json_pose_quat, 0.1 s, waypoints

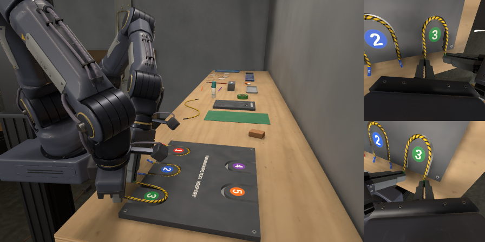R 304 -393 892, -14 35 -93, 17 -91 -37, 4. L 312 -319 891, -13 -34 -93, -25 -90 37, 4. Base. Camera 489 -828 1215, -9 94 -33, 100 9 -1
{"right": {"position": [0.304, -0.393, 0.892], "rotation": [0.183, -0.977, -0.098, 0.053], "gripper": 0.004}, "left": {"position": [0.312, -0.319, 0.891], "rotation": [0.182, 0.973, -0.135, -0.044], "gripper": 0.004}, "base": [0.000, 0.000, 0.000]}

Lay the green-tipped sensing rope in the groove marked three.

{"right": {"position": [0.307, -0.394, 0.891], "rotation": [0.177, -0.974, -0.081, 0.112], "gripper": 0.000}, "left": {"position": [0.314, -0.319, 0.887], "rotation": [0.179, 0.973, -0.130, -0.067], "gripper": 0.000}, "base": [0.000, 0.000, 0.001]}
